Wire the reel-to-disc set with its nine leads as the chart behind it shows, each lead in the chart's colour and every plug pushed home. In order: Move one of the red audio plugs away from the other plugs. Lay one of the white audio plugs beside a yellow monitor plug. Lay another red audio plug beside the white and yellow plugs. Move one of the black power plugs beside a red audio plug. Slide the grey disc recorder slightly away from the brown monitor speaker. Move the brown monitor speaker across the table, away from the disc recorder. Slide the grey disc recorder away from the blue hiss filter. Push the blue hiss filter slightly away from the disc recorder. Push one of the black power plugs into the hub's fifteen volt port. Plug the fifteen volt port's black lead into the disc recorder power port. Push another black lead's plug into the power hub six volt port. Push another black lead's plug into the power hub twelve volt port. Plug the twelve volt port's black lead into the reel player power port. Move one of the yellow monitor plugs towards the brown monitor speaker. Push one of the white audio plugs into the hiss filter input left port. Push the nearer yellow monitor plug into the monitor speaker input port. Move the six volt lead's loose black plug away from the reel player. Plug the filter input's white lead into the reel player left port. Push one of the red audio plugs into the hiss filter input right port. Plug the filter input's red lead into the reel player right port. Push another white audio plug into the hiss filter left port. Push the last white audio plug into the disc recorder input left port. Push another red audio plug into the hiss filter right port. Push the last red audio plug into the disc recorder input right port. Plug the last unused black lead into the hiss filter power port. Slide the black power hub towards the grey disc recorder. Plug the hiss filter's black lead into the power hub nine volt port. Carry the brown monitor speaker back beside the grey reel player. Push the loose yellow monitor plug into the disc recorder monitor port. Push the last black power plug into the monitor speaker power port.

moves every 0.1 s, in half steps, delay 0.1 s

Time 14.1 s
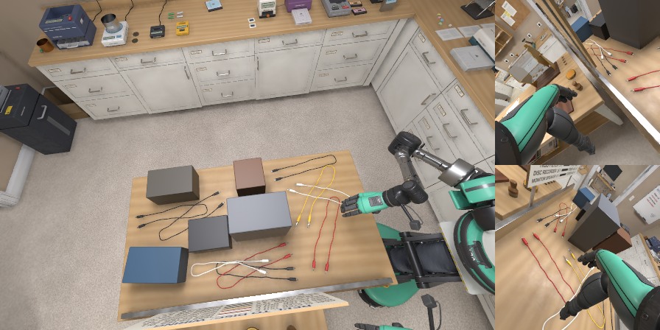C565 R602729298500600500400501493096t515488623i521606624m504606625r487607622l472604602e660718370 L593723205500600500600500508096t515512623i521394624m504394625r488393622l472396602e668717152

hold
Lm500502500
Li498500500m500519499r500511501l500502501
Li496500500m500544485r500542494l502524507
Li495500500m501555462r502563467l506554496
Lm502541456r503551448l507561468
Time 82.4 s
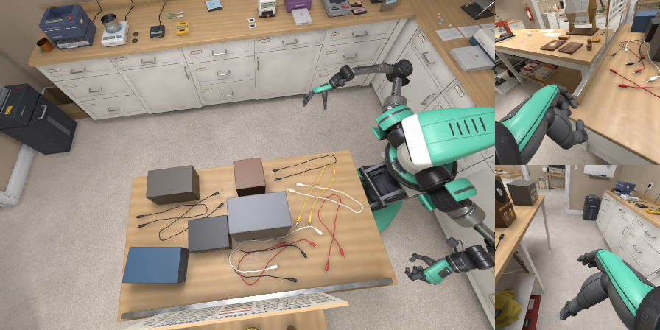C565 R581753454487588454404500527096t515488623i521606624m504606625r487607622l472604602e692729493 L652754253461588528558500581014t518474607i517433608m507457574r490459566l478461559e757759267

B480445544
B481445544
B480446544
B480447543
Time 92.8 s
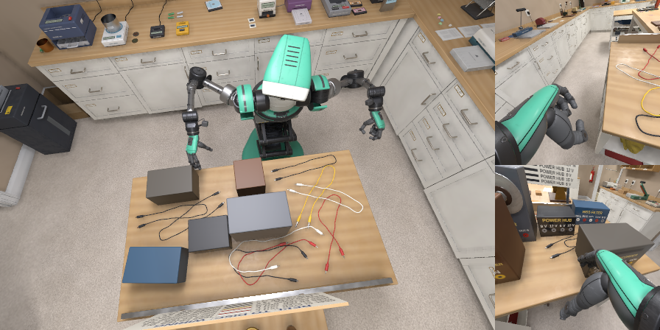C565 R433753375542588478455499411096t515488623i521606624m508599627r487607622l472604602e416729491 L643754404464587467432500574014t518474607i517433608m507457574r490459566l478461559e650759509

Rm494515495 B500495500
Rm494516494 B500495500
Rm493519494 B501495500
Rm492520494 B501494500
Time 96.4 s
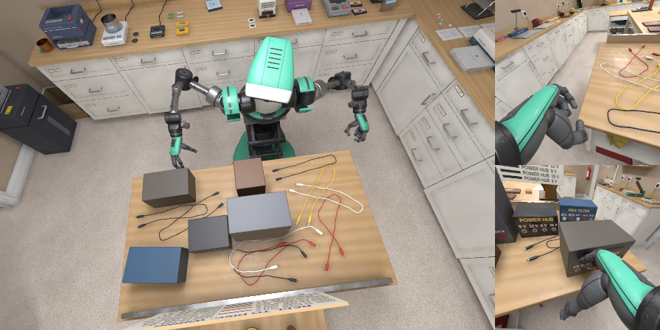C565 R412753374543588478454501411096t515488623i517603625m507610624r487607622l472604602e396729489 L623754401464587467432500574014t518474607i517433608m507457574r490459566l478461559e630759507

Ri500514494m499514495 B500494500
Rm499512496 B500495500
Ri503514494m499511497 B500496500
Ri504515494m499510497
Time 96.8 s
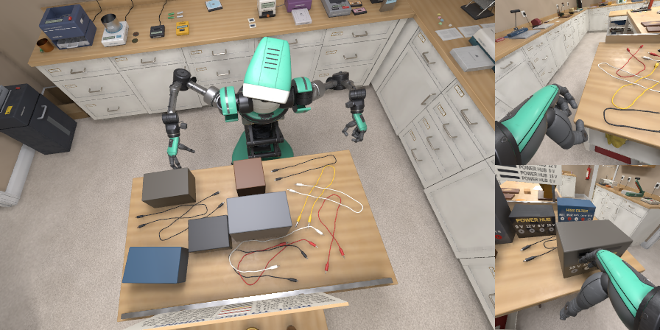C565 R410753373543588478454500411096t515488623i516604624m505612624r487607622l472604602e394729489 L621754401464587467432500574014t518474607i517433608m507457574r490459566l478461559e628759506

Ri503515494m499509498 B500495500
Ri503516493m499507498 B500485500
Ri504517493m500506498 B500471500
Ri505518492m500505498 B500459500
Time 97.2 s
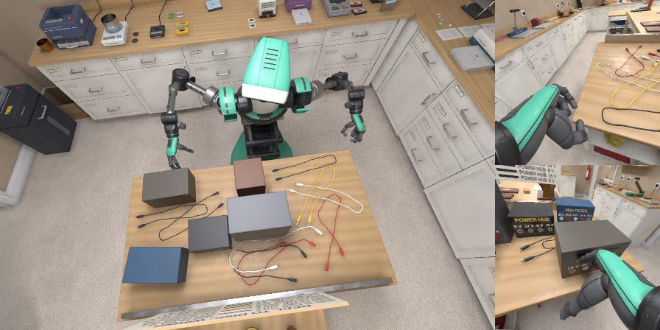C565 R408753373542588478454500411096t515488623i518602625m504612624r487607622l472604602e391729488 L619755400464587467432500574014t518474607i517433608m507457574r490459566l478461559e625759506

Ri505519492m500503499 B500452500
Ri504519492m500501500 B500450500
Ri503520491m500499501 B500454500
Rm501498501 B500462500
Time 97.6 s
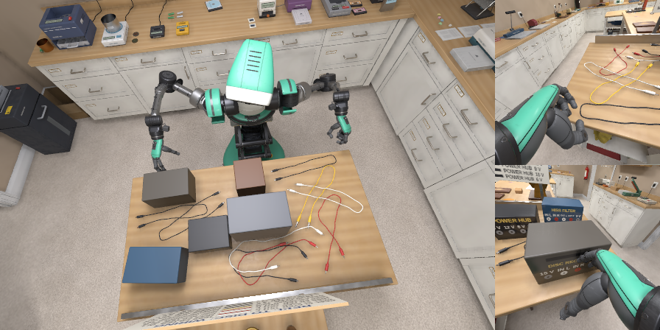C565 R387754370543588478454500411096t515488623i522602625m504614623r487607622l472604602e372729486 L599754398464587467432500574014t518474607i517433608m507457574r490459566l478461559e606759504

Ri502522489m500494501 B500475500
Rm500493501 B500488500
Ri502520490
Ri500521489
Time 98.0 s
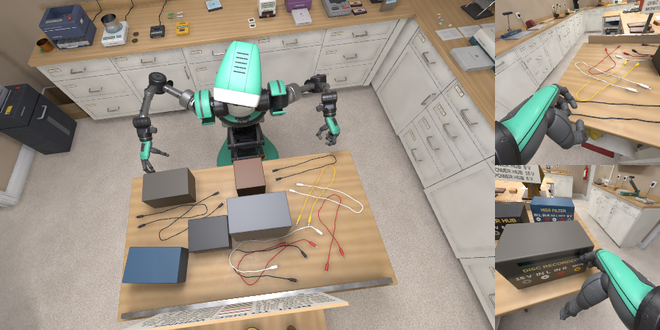C565 R375754369543588478454501411096t515488623i523604625m504609625r487607622l472604602e361729484 L587754396465588467432500574014t518474607i517433608m507457574r490459566l478461559e595759502

hold
hold
R496500506500500500500i504519490
R496498517
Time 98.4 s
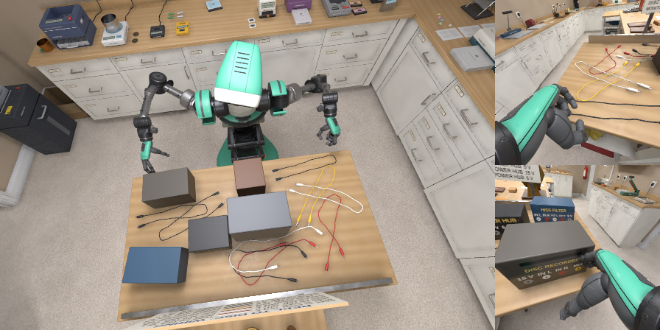C565 R376754369543588478454501411096t515488623i521606624m504607625r487607622l472604602e361729485 L588754396464587467432500574014t518474607i517433608m507457574r490459566l478461559e595759502

R496494530
R495492544i502509494
R495492553i499495503e521528539
R494490551i498488506e514544533
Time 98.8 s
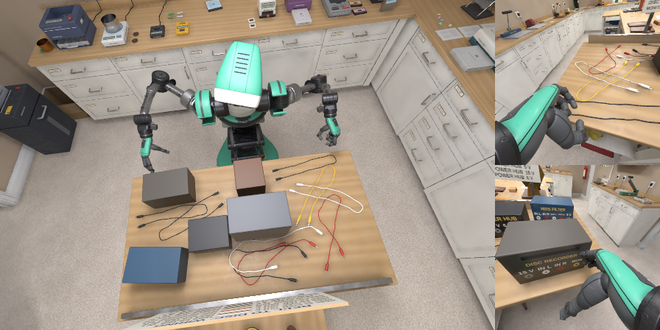C565 R375753375543588478453501412096t515488623i523620617m504607625r487607622l472604602e364730490 L588754396464587467432500574014t518474607i517433608m507457574r490459566l478461559e595759502

R495494539i498488506e509542520
R496496526e505530511
R499498512i500496501
hold
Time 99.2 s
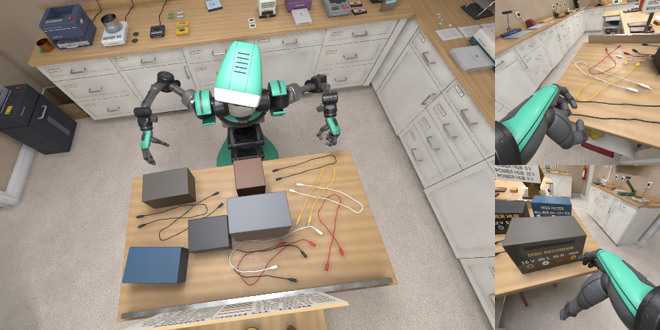C565 R374752383543588478453500412096t515488623i521607624m504607625r487607622l472604602e367738496 L588754396464587467432500574014t518474607i517433608m507457574r490459566l478461559e595759502

hold
R500500500
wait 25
R502498499
R514486498e494502492
R538462497e484504479
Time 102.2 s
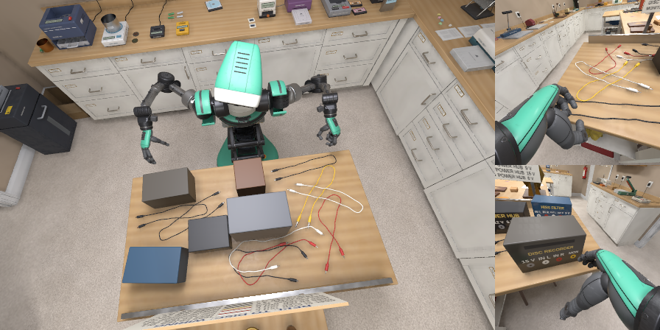C565 R375751383543588478453501411096t515488623i521605624m504607625r487607622l472604602e366739495 L588754396464587467432500574014t518474607i517433608m507457574r490459566l478461559e595759502

R562440497499498498500e475506467
R569434503499500498500e472506462
R551450506e478506470
R526476504498500501500
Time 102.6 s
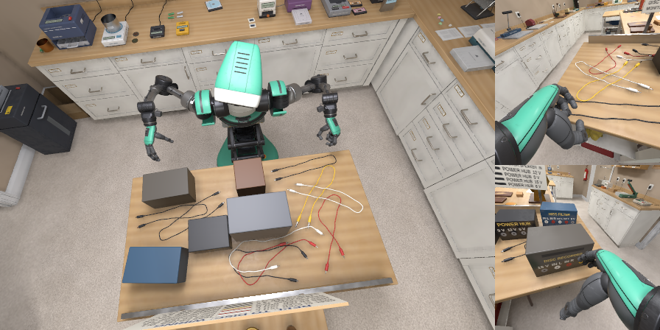C565 R385741383543588478454500411096t515488623i521605624m504607625r487607622l472604602e363740490 L588754396464587467432500574014t518474607i517433608m507457574r490459566l478461559e595759502

hold
hold
hold
hold
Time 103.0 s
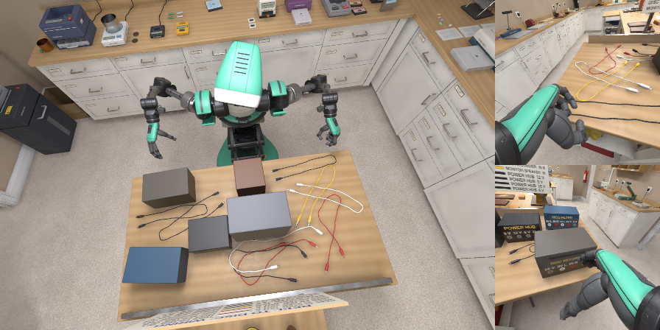C565 R388738384542588477453500412096t515488623i521605624m504607625r487607622l472604602e361740488 L588754396464587467432500574014t518474607i517433608m507457574r490459566l478461559e595759502

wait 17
Lt501499500i499498501
Lt519491503i499485507m499500511r500500502l501500501
Lt539472498i500459508m498479541r499498525l500501512
Lt545454486i505439496m497430548r495464552l494485536
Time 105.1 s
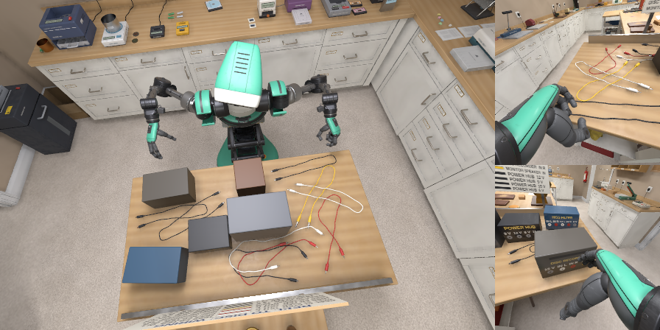C565 R388738384543588477454500411096t515488623i521605624m504607625r487607622l472604602e361740488 L588754396464587467432500574014t529469609i516423613m506457582r490460567l479461560e595759502

Lt529443472i509443482m499398518r492410539l484445541
Lt500446467i508469485m500417490r494404508l482423517
Lt488466477i506490492l486434490
Lt490486490i503495495m500489491r500480487l496471485
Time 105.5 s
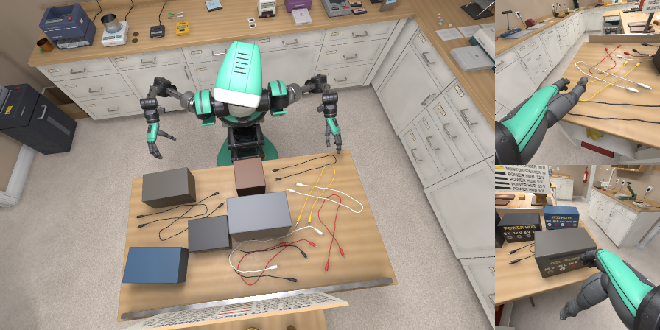C565 R388738384543588477454500411096t515488623i521605624m504607625r487607622l472604602e361740488 L588754396464587467432500574031t566404578i525360601m504356611r483370611l462398601e595759502

Lt493496500m500493493r500491491l500492493
Ll500495495
hold
Lt499499500
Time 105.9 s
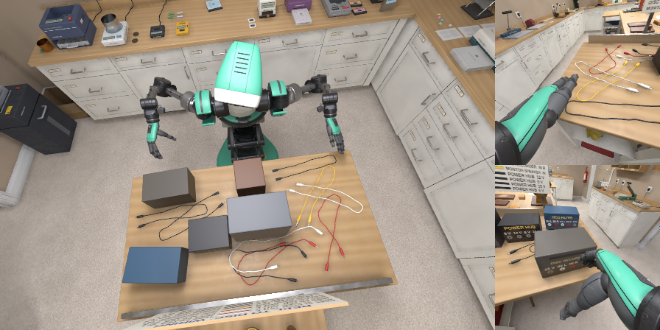C565 R388738384543588477454500411096t515488623i521605624m504607625r487607622l472604602e361740488 L588754396464587467432500574030t556396575i527357597m504347603r483356598l460378587e595759502

Rt502501501i500502500
Rt525515502i501511496m500506500r500502499
Rt553546493i502520489m500520496r499511496l498503498
Rt557575474i504531478m500530489r497525488l495507495
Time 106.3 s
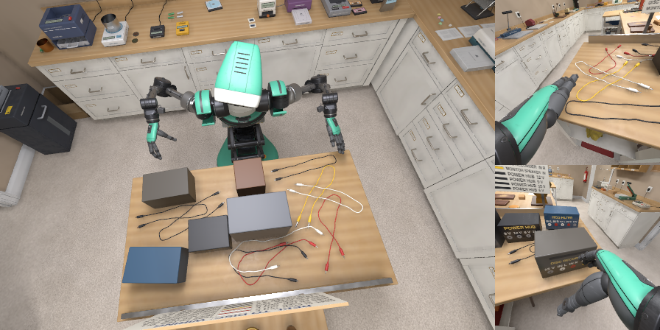C565 R388738384543588477454500411096t542504625i522616620m504615625r487610620l472605602e361740488 L588754396464587467432500574030t556396574i527357597m504347602r483356598l460377585e595759502

Rt527589456i505529476m501536480r496528484l491514489
Rt489575456i503518483m501526482l490516486
Rt476543474r498510492l493511489
Rt484516491i500502498m500505495r499508492
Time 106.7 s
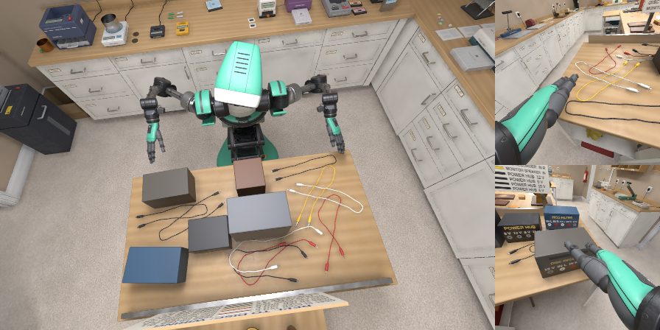C565 R388738384543588477454500411037t569594579i526642599m505650605r484637605l462619591e361740488 L588754396464587467432500574030t556396574i527357597m504347602r483356598l460377585e595759502

Rt492505499r499506493l499501499
R505496498501500497500l499503497 L495496498501500502500
R519488494500496491500i500500499 L482488493499500507500
R537478486500492485500t499501499i500499500r500501499l500500499 L464478483499500513500
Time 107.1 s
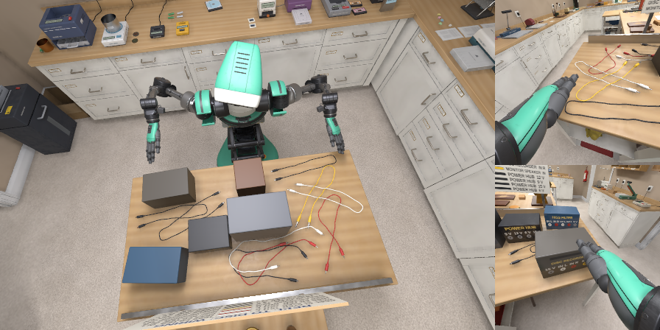C565 R390737383545587478454501411030t556604575i526644597m504653602r482644598l460621588e361740487 L586753395462587467432499574030t556396574i527357597m504347602r483356598l460377585e596758501

R559466474499486478500l500500499 L440464472499500522500
R577458466501484471500l500499500 L420458463498500529500
R589460463503486468500t501500500i500501500l499504495 L410466459499500533500
R594468465506490469500 L405478457499500533500e525474443
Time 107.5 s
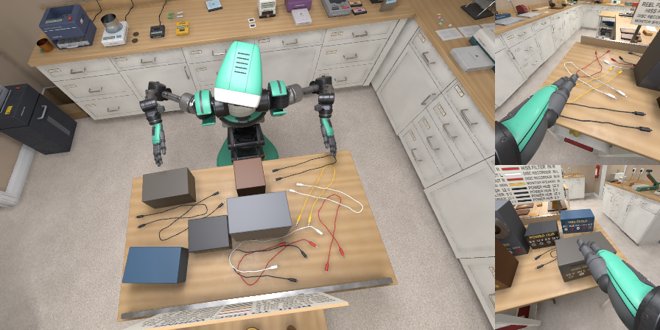C565 R403730378560578483463508407029t556604574i526643597m504653602r482645597l461618591e357738478 L573746389449579466433489574030t556396574i527357597m504347602r483356598l460377585e600754494

R598480466509494470500t501499500 L402488456497498534500e522476445
R603492466511496469500t499500500 L399496455497496534500e517474444
R606498467513500470500 L399498455497494534500e516472441
R606502467516502471500 L397500455499494533500
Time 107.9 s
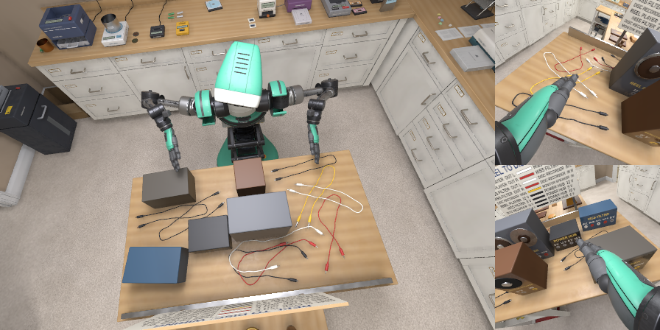C565 R427726371577563492470524408030t557603574i526644597m504653602r482645597l460621588e351736454 L549743378431562464437472572030t556396574i527357597m504347602r483356598l460377585e606746479

R606502467516504471500t497501500 L399498455499494533500
R606506467514506472500t501500500 L399500455499492533500
R604512468514508472500t501500500l500499501e528536379 L399500455499492533500
R600524469513512475500t501500500l500502497 L399500455499490533500
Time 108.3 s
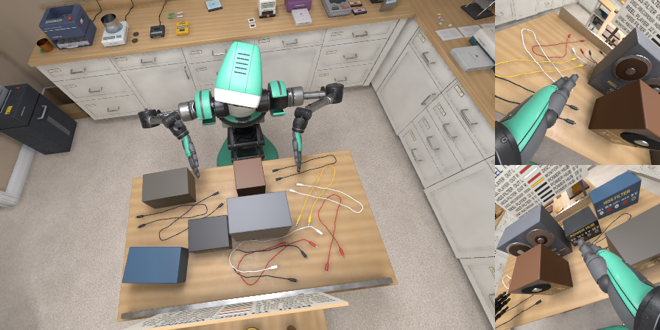C565 R447727365586550495473538412030t556604574i526644597m504653602r482645597l460621588e353741432 L529742369421547460441460570030t556396574i527357597m504347602r483356598l460377585e607741467

R596538471511518475500 L402500456501490532500
R592552471508522474500 L410504454501490528500e481472406
R589556470507524475500 L427510449500492520500e474474415
R582554468506524478500 L447514444499494513500
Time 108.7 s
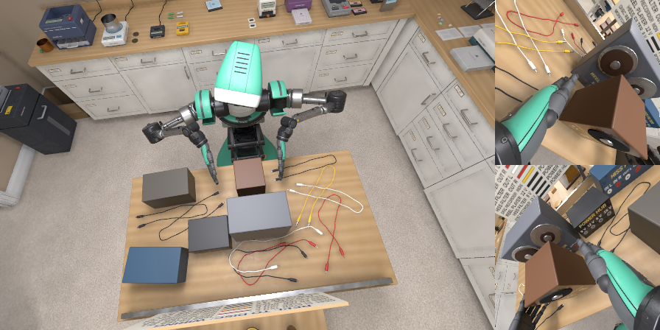C565 R470736357593533485469551420030t556604574i526644597m504653602r482645597l461621588e363749410 L508743358416529455447447566030t556396574i527357597m504347602r483356598l460377585e603733442

R572548464504518485500t501500500 L466522443
R558540457502512490500 L480522445
R545534452 L488518457
R533528455t499500500 L493510475
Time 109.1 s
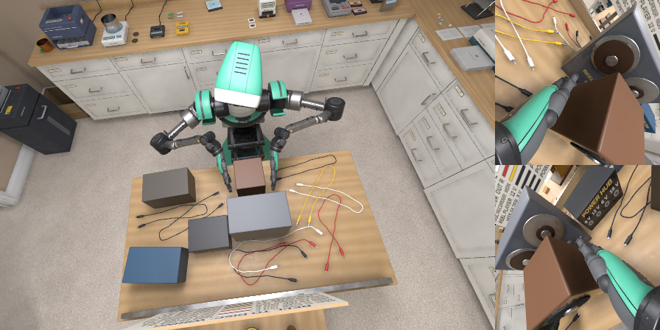C565 R482743350594526477467555424030t557604574i526644597m504653602r482645597l461621588e371755400 L502747347415527455448445565030t556396574i527357597m504347602r483356598l460377585e599733433

R522520464 L497504488
R512512477
hold
Rt499501500
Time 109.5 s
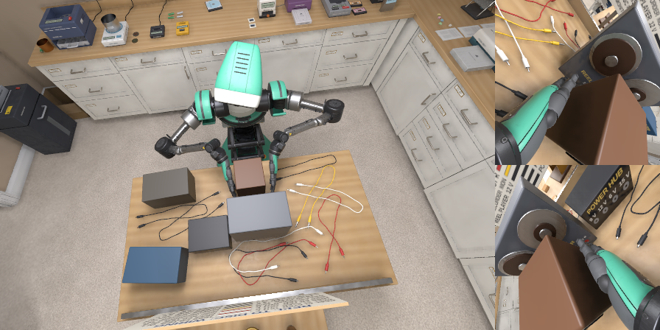C565 R486747344594526477466555424030t557603574i526644597m504653602r482645597l461621588e377758396 L501748345415527454447446565030t556396574i527357597m504347602r483356598l460377585e598733430

hold
R500500500t501500500
Rt500500501
Rt501500500
hold
Rt499500500
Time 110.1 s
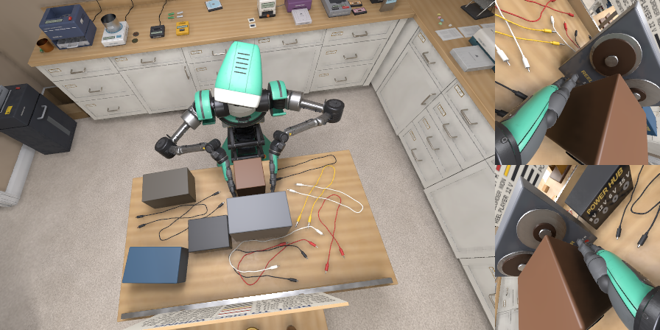C565 R486747343594526477466555424030t556604574i526644597m504653602r482645597l461621588e377758396 L502748345415527454447446565030t556396574i527357597m504347602r483356598l460377585e598733430

R498496501t500500501 L501498502
Rt498500500
Rt499500500
Rt499500500
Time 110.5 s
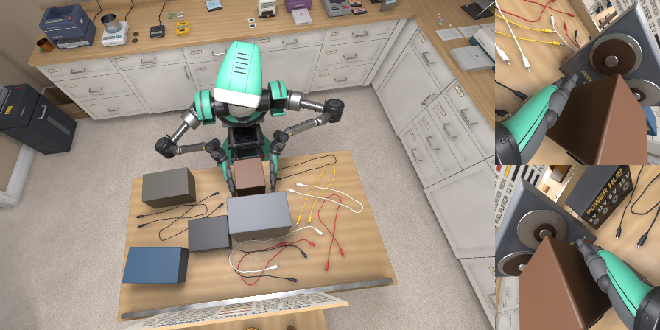C565 R486747344594526477466555424030t556604574i526644597m504653602r482645597l461621588e377758396 L502748345415527454447446565030t556396574i527357597m504347602r483356598l460377585e598733431

hold
Rl500499501
R503500503l499502497 L496498500
R504500505 L489498500
R508500508 L481500502
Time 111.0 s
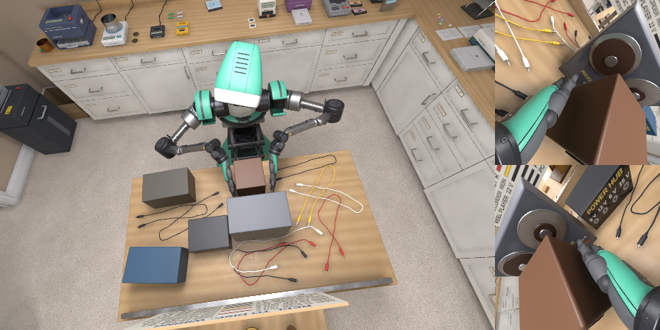C565 R486747344594526477466555424030t555604574i526644597m504653602r482645597l461620589e377758395 L501748345415527454447446565030t556396574i527357597m504347602r483356598l460377585e598733430

R510498509e506494493 L473500503
R514498507e509492492 L471498504
R514498507 L470498502
R513500505 L475498502
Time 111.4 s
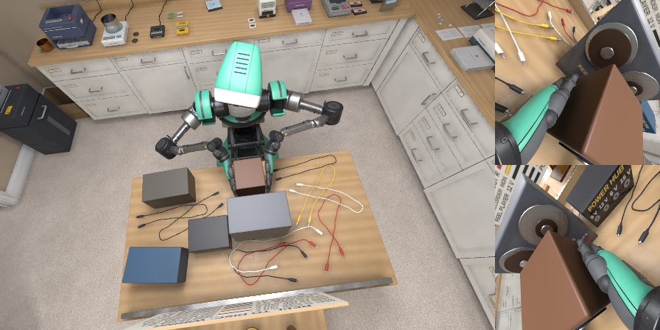C565 R489747345594526477466555424030t555604574i526644597m504654602r482645597l460622587e379757394 L495748346415527454447446565030t556396574i527357597m504347602r483356598l460377585e595732425

R513500505500500500500 L480500500
R515498504i500497503l500501498 L485500500m500499499e491492489
R517498504t499501500i500497503r500499501l499501498 L483500501e493494490
R518500505i500498501 L482500499t501501501m500500499r499501501l501502502e491494489
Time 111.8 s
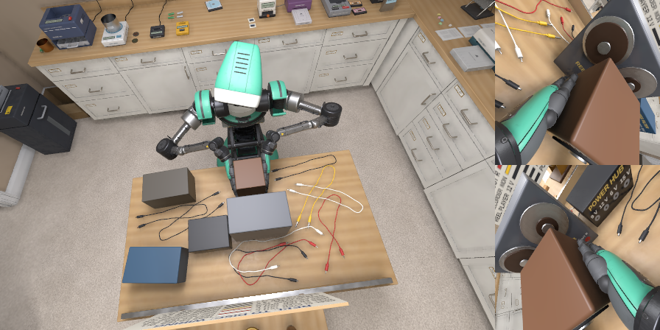C565 R489747345593527475464554424030t555604574i526644596m504654601r482646596l460623586e380757393 L493748345416528453446446564030t555395573i527355595m504344600r483354596l460377585e593731423

R518500505t500500501i501499500m500498502r500499502l499500498 L480498500t501501501m500501501r499501502
Rt500500501l500500498 Li499502502r499502502l500502501
Rt501499501r500498503l500500498 Lt501502502i499502503m500503503r499502503l499500499
Rm500498503l500500498 Li499503503r499503503l499500500
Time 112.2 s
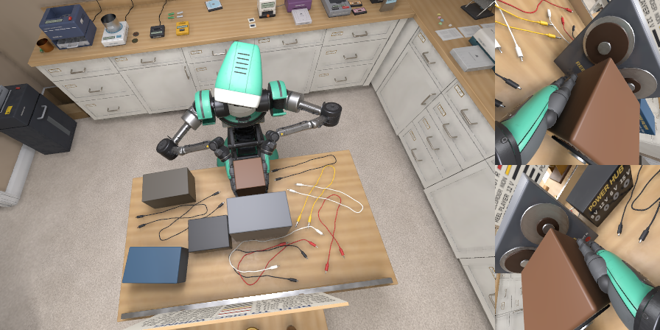C565 R490747345593527475464555424030t556604574i527644595m504654600r482646596l460623585e380757393 L493748345417527452446446564030t555395573i527355595m504344599r483354596l460377585e593731423

Rt500499501m500497503r500497503l500500497 Lm500504504l500501501
Ri500499502l500501496 Lt503502502i499502502r499501501l500501501
R520500506t499500501m500497504 Lt502502502i499503504r499503503l500501501
Rt500499502m500497504l500499500 L478498501t503502502r499503504l500501502
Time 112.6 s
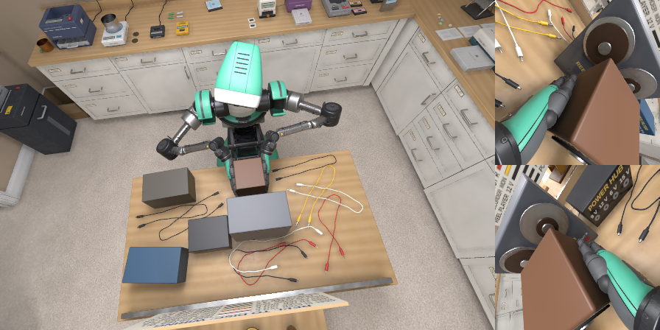C565 R490747345593526475464555424030t555604574i527644595m504654600r482646596l460624582e380757393 L493748345417527451445446564030t554395574i527355595m504345600r482354596l460377584e593731423

R523498507l500499503 L475498502i500504504m500504504r500504504
R525496507i500498502 L472494501t504503502r500504504
R527490508r501496504l500498503 L470488502500508500500i500504504m501504505l500501501
R527482508i500498503l501498503 L470480502t504503502m501503504r500504504l501502501
